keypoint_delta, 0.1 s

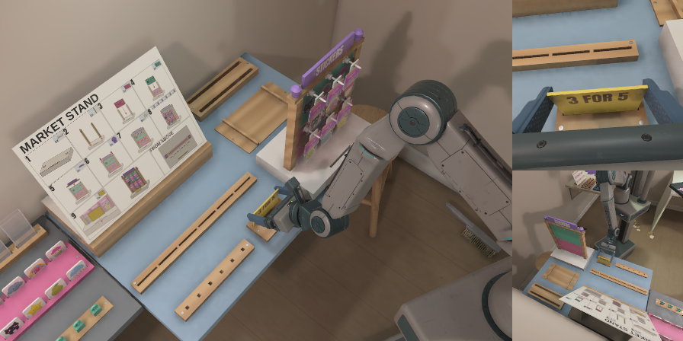R 31 1162 692, -62 57 53, 65 0 76, 99. Base. Camera 1218, 0 83 57, 100 -1 0

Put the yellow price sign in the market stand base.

R500498500503500503497501497 B500500500
